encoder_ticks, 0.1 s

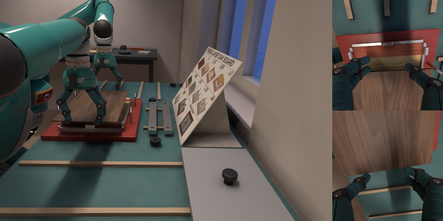R joints 104 82 -53 142 108 -97 97, 336 -204 911, 0 -3 -100, 98 -19 1, 72, tips 0 -45 146, 12 44 147, -12 44 147. L joints 149 67 -105 132 -67 70 75, 361 116 909, 0 1 -100, 98 -19 -1, 72, tips 0 45 146, 12 -44 147, -12 -44 147. Torso joints 365. Base. Camera 492 -827 1178, 12 92 -36, 99 -12 4
3233,2986,1447,3659,3276,949,3151,72,0,-45,146,12,44,147,-12,44,147,3743,2812,856,3554,1283,2842,2905,72,0,45,146,12,-44,147,-12,-44,147,365,0,0,2048

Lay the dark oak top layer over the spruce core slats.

3248,2871,1413,3643,3229,958,3244,73,0,-47,145,12,44,147,-12,44,146,3716,2882,837,3585,1242,2840,2869,73,0,47,146,12,-44,147,-12,-43,147,365,0,0,2048
